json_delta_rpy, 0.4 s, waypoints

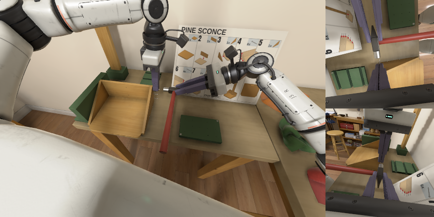R 488 80 101, -15 85 -50, 98 18 0, 21. L 470 177 100, -1 3 -100, -99 -16 0, 1. Base. Head 20 52. Camera 141 26 414, 58 21 -79, 34 -94 0

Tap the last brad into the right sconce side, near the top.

{"right": {"position": {"x": -0.8, "y": 7.2, "z": -7.7}, "rotation": {"roll": 3.3, "pitch": 0.9, "yaw": -0.4}, "grip": 0.00}, "left": {"position": {"x": 0.1, "y": 5.4, "z": -1.0}, "rotation": {"roll": 0.1, "pitch": -0.2, "yaw": 0.1}, "grip": 0.00}, "head": {"pan": -0.1, "tilt": 0.0}}
